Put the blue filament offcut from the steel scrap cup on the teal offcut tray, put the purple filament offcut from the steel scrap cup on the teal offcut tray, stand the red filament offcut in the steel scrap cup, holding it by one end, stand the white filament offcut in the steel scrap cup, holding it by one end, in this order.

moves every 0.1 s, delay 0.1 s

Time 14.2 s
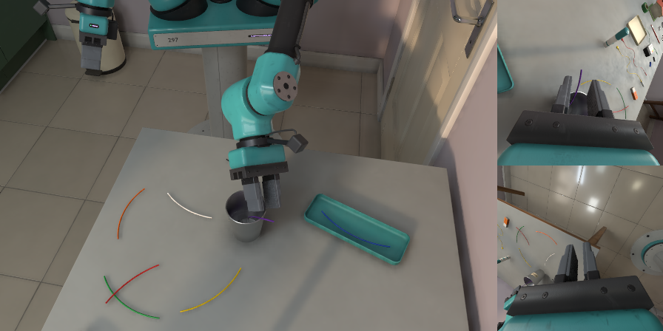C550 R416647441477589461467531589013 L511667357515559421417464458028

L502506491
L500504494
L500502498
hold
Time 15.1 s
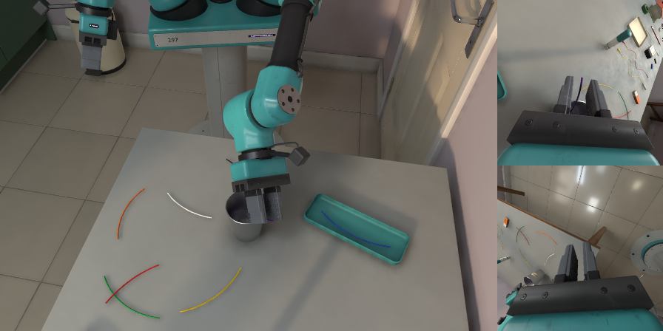C550 R416647441477589461467531589013 L511668354515559420417464458020

hold
hold
hold
hold
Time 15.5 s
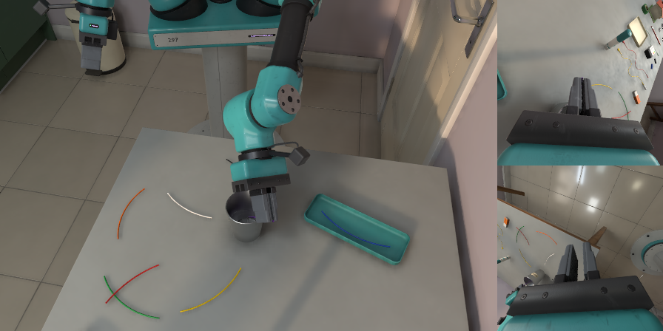C550 R416647441477589461467531589013 L511668354515559420417464458002

L497494499499502499500
L493486498498504497500
L487475497497506493500
L483467497496509491500
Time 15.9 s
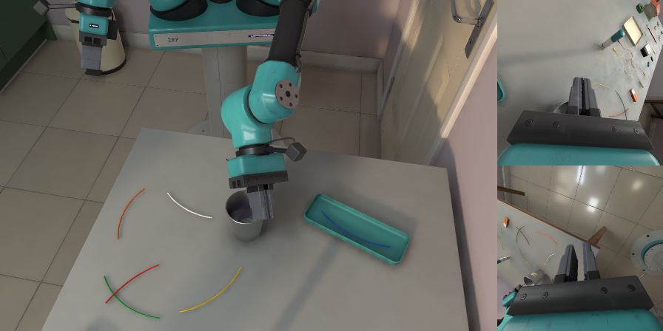C550 R416647441477589461467531589013 L508663354513556418413467463002

L481460497494511489500
L481459497494511489500
L484464499495511489500
L491470501495512488500
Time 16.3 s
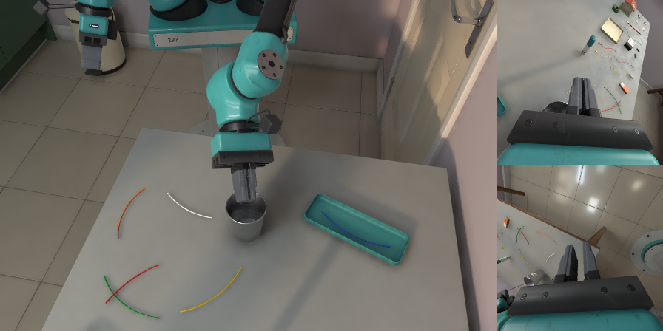C550 R416647441477589461467531589013 L501648353509548413405478478002

L500482506495513488500
L508494511496513488500
L513500515497513489500
L513502517498514489500
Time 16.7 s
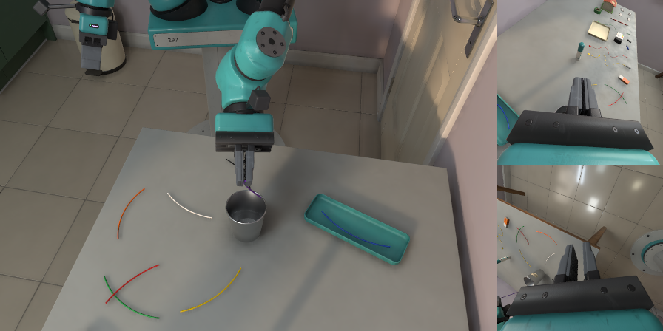C550 R416647441477589461467531589013 L502641356500541409400496498002

L513503518499515489500
L513504518499515489500
L513506517499515490500
L513507516500515490500
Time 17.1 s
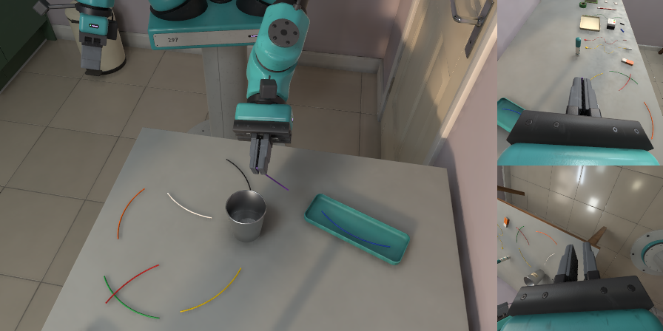C550 R416647441477589461467531589013 L508643364484540410404514523002

L514509515500515490500
L514510514500516490500
L513511512500516490500
L514512511501516490500
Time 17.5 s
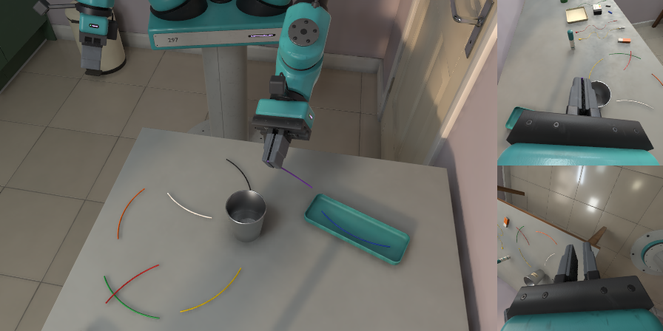C550 R416647441477589461467531589013 L514646370471542414413527542002

L514514510502515490500
L514514509502515490500
L515515509502515489500
L517516509503515489500
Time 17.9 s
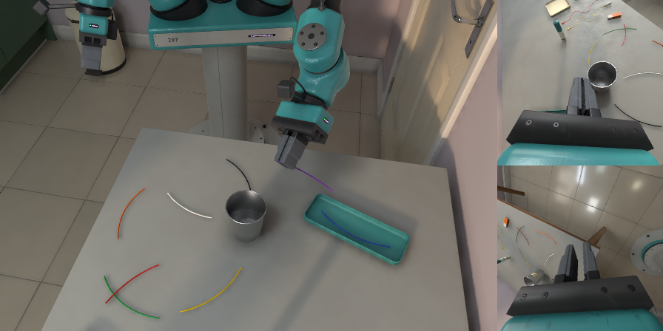C550 R416647441477589461467531589013 L521653374458551425434540564002

L516516508503514489500
L517517507504514489500
L517518505504514489500
L517519503504514488500
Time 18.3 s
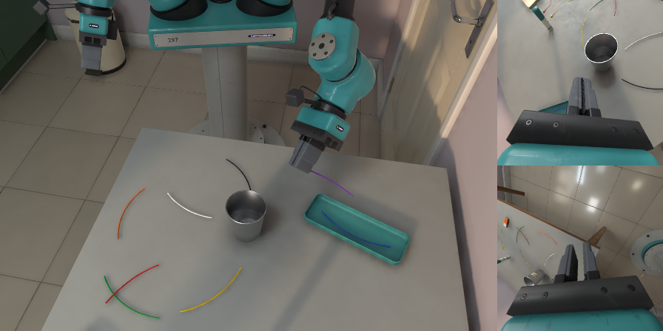C550 R416647441477589461467531589013 L527659377453561436453544576002

L518520501505513487500
L518520500505512487500
L519522498505511487500
L519522496506511486500
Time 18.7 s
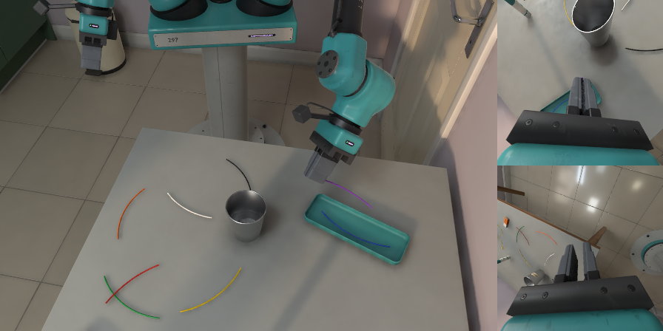C550 R416647441477589461467531589013 L537669378456575452481545587002

L519524495506511485500
L520524495506510485500
L521523495506508485500
L519521495506507486500
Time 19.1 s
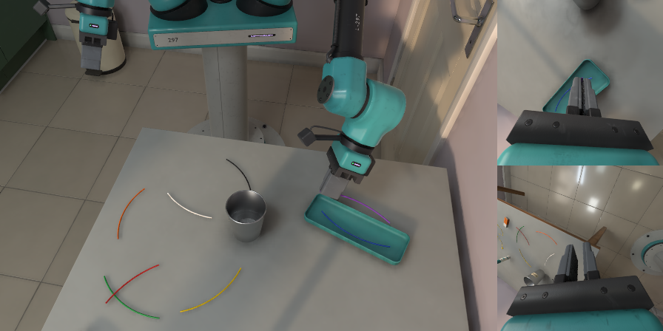C550 R416647441477589461467531589013 L544678376466587464502539592002

L515516496504505489500
L509510498502503492500
L504504499501502496500
hold
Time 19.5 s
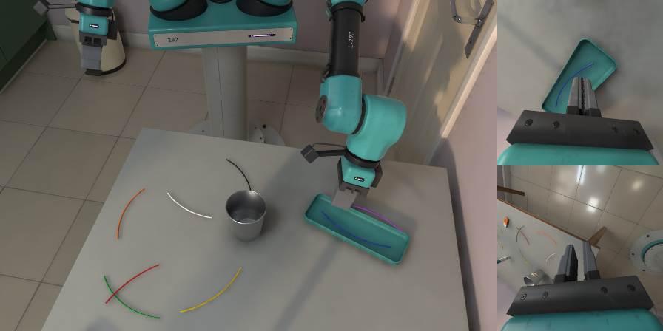C550 R416647441477589461467531589013 L550685375477593471514532594002

hold
hold
L500505499500503500500
L499511498500507500500
L499516498
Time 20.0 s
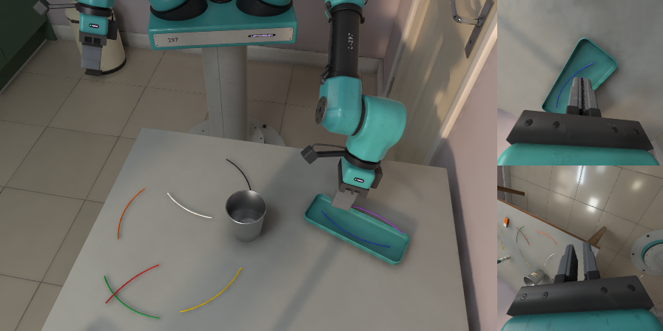C550 R416647441477589461467531589013 L550686374476593472517532593002

L500516499500502500500
L500512499
L500507500
L500503500
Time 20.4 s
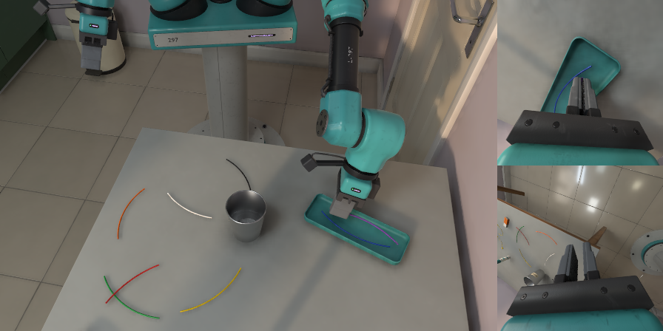C550 R416647441477589461467531589013 L549692374475593473521532592002

hold
L500500500
hold
L500500500500500500511
